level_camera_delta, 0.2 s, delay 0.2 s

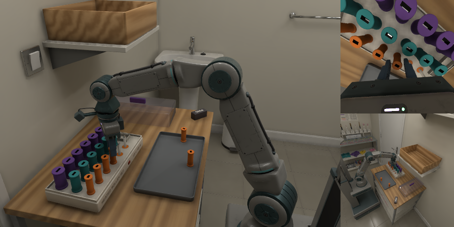R -194 529 741, 0 100 0, -39 0 92, 33. Base. Camera 1450, 0 46 89, 100 -1 0

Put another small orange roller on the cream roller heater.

R546465516500500500500
